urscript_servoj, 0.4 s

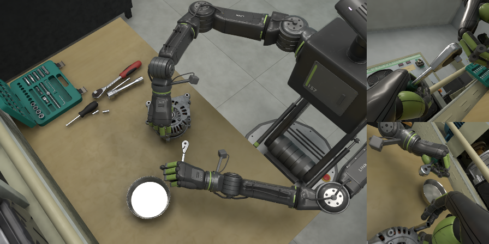R joints 86 60 -78 88 100 -64 -22, 547 -287 897, 1 -1 -100, 68 73 0, 19, tips 15 30 124, 24 65 126, 6 64 125, -10 41 64, -22 40 58. L joints 70 6 -86 61 99 20 -29, 663 -165 905, 63 -63 -46, -30 35 -89, 0, tips 24 -67 106, 21 -45 62, 6 -40 64, -10 -39 62, -18 -34 50. Torso joints 298. Camera 855 180 1968, -30 -37 -88, -76 65 -1
servoj([1.5054, 1.0489, -1.3553, 1.5306, 1.7439, -1.1123, -0.3838]) # right
rq_move(203) # right
set_thumb([0.015, 0.030, 0.124]) # right
set_index([0.024, 0.065, 0.126]) # right
set_middle([0.006, 0.064, 0.125]) # right
set_ring([-0.010, 0.041, 0.064]) # right
set_little([-0.022, 0.040, 0.058]) # right
servoj([1.2278, 0.1079, -1.5062, 1.0650, 1.7263, 0.3514, -0.5007]) # left
rq_move(255) # left
set_thumb([0.024, -0.067, 0.106]) # left
set_index([0.021, -0.045, 0.062]) # left
set_middle([0.006, -0.040, 0.064]) # left
set_ring([-0.010, -0.039, 0.062]) # left
set_little([-0.018, -0.034, 0.050]) # left
set_torso([0.298])

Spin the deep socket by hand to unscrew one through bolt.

servoj([1.5846, 1.0767, -1.4675, 1.8012, 1.2033, -1.1438, 0.6726]) # right
rq_move(202) # right
set_thumb([0.015, 0.029, 0.124]) # right
set_middle([0.007, 0.064, 0.125]) # right
set_ring([-0.010, 0.041, 0.065]) # right
set_little([-0.021, 0.040, 0.059]) # right
servoj([1.2292, 0.1072, -1.5052, 1.0640, 1.7318, 0.3471, -0.5050]) # left
set_thumb([0.026, -0.084, 0.090]) # left
set_index([0.020, -0.040, 0.060]) # left
set_ring([-0.011, -0.041, 0.058]) # left
set_little([-0.016, -0.036, 0.049]) # left
